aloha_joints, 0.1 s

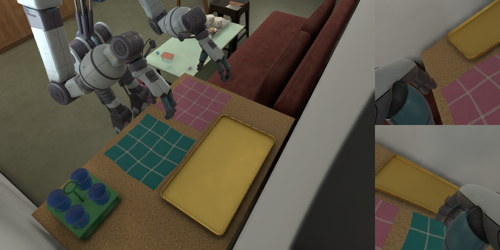R joints 12 13 -2 137 -4 -99 25, 503 -257 152, 0 -1 -100, 94 -33 1, 78, tips 21 9 153, 30 107 155, 6 107 155. L joints 23 19 -26 124 6 -86 24, 567 86 91, 1 0 -100, -99 14 -1, 119, tips 21 14 152, 30 -130 154, 6 -130 154. Torso joints 525. Base. Camera 898 -771 811, -31 56 -77, 89 46 -2
[0.397, 0.327, -0.446, 2.156, 0.101, -1.495, 0.425, 1.00, 0.021, 0.014, 0.152, 0.030, -0.130, 0.154, 0.006, -0.130, 0.154, 0.213, 0.221, -0.043, 2.397, -0.066, -1.723, 0.429, 0.65, 0.021, 0.009, 0.153, 0.030, 0.107, 0.155, 0.006, 0.107, 0.155, 0.525, 0.000, 0.000, 0.000]

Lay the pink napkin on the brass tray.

[0.402, 0.319, -0.457, 2.145, 0.095, -1.489, 0.424, 1.00, 0.021, 0.014, 0.152, 0.030, -0.130, 0.154, 0.006, -0.130, 0.154, 0.197, 0.218, -0.129, 2.337, -0.074, -1.624, 0.445, 0.66, 0.022, 0.008, 0.153, 0.030, 0.106, 0.155, 0.006, 0.107, 0.155, 0.524, 0.000, 0.000, 0.000]
